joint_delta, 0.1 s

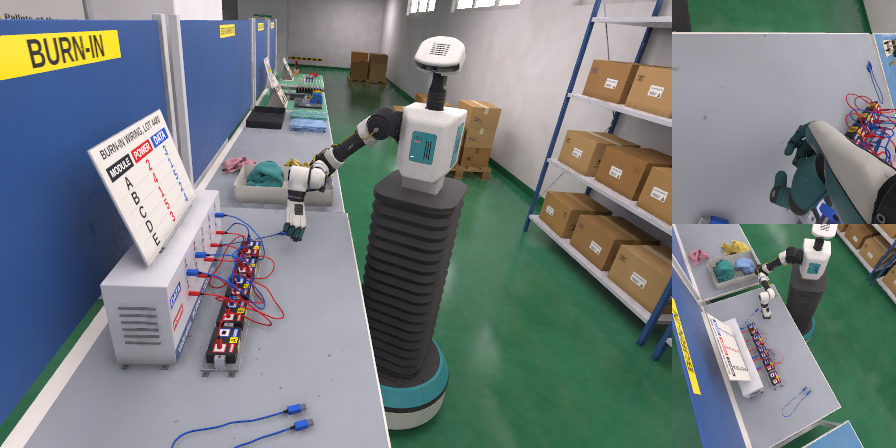R joints -12 48 127 44 -83 -31, 344 -368 904, -3 -42 -91, 59 72 -36, 13, tips 17 27 107, 18 67 108, 6 43 74, -10 40 66, -21 39 60. Torso joints 401. Base. Camera 1471 335 1619, -81 -38 -44, -45 89 8

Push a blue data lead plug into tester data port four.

R502641412763543521501t500500500i500500500m500500501r500500500l500500500 B500500500
